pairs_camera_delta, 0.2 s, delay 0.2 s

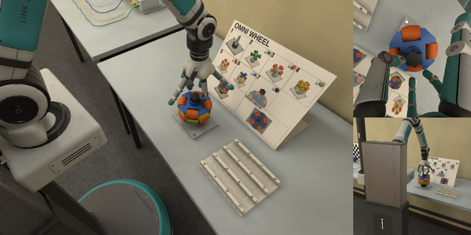R 78 -97 817, 5 63 77, -28 -73 62, 51, tips 0 -31 146, 111 -36 131, 20 28 146, -20 28 147, -112 -37 130. Base. Camera 711, -5 -63 -77

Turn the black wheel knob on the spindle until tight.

position x=-12 y=+10 z=-6 rotation rx=-0.4 ry=-4.5 rz=-5.4 grip=+4 thumb thumb_x=+0 thumb_y=-6 thumb_z=+2 index index_x=+1 index_y=-1 index_z=-1 middle middle_x=+0 middle_y=+0 middle_z=+0 ring ring_x=+0 ring_y=+0 ring_z=+0 little little_x=-2 little_y=+0 little_z=-2 | base forward=+0 left=+0 turn_left=+0.0
